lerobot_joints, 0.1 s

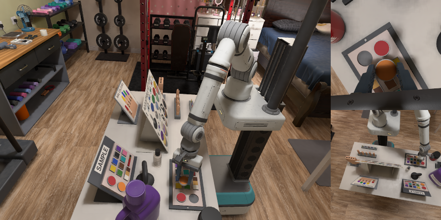R joints -52 48 102 19 17 -25, 412 477 882, 7 24 -97, 86 -51 -6, 40. Torso joints 594. Camera 554 981 1607, -7 -80 -59, -100 5 5
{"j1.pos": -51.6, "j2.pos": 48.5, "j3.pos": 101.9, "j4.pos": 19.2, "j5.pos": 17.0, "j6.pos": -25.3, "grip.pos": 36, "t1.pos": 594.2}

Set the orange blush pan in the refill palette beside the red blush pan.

{"j1.pos": -55.4, "j2.pos": 51.7, "j3.pos": 100.6, "j4.pos": 19.4, "j5.pos": 14.5, "j6.pos": -21.9, "grip.pos": 32, "t1.pos": 594.2}
